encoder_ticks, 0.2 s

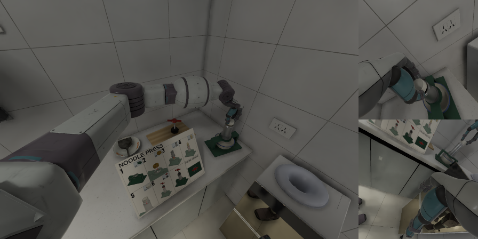R joints -34 12 22 138 48 -73 -42, 244 -300 25, -1 0 -100, 82 58 -1, 119, tips 21 -14 152, 30 130 154, 6 130 154. L joints 89 21 -90 76 70 -50 21, 814 -87 248, 0 0 -100, -77 64 0, 37, tips 22 -29 153, 30 -85 155, 6 -86 154. Torso joints 568. Base. Head 18 38. Camera 110 27 754, 74 25 -62, 31 -95 0
1666,2185,2304,3614,2592,1216,1565,119,21,-14,152,30,130,154,6,130,154,3058,2282,1025,2912,2850,1476,2287,37,22,-29,153,30,-85,155,6,-86,154,568,0,0,2048,2256,2485

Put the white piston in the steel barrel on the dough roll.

1665,2185,2304,3615,2593,1217,1565,119,21,-14,152,30,130,154,6,130,155,3052,2282,1024,2912,2844,1481,2289,22,23,-39,151,30,-79,154,6,-83,154,568,0,0,2048,2255,2485
